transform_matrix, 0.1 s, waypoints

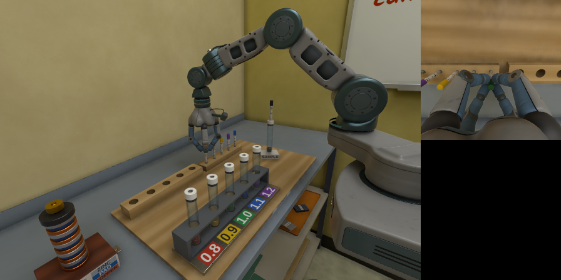R 627 7 104, 0 0 -100, 73 68 0, 13, tips 0 -16 157, 16 0 157, 0 16 157, -16 0 157. Base. Camera 131 575 424, 59 -72 -36, -78 -62 -6
matrix: -0.681 0.732 0.001 0.627 0.732 0.681 0.001 0.007 0.000 0.002 -1.000 0.104; gripper: 0.013; thumb: 0.000 -0.016 0.157; index: 0.016 0.000 0.157; middle: 0.000 0.016 0.157; ring: -0.016 0.000 0.157
base: 0.000 0.000 0.000

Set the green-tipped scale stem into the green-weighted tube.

matrix: -0.681 0.732 0.001 0.627 0.732 0.681 0.001 0.007 0.000 0.001 -1.000 0.104; gripper: 0.008; thumb: 0.000 -0.008 0.158; index: 0.019 0.000 0.158; middle: 0.000 0.019 0.157; ring: -0.019 0.000 0.158
